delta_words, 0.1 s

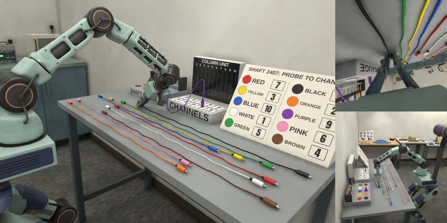R -123 380 1217, -51 65 57, -74 0 -67, 12. Base. Camera 402, 1 33 95, 100 -3 0

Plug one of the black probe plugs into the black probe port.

R left 3 up 17 away 3 tipaway 0 close 12 B500500500
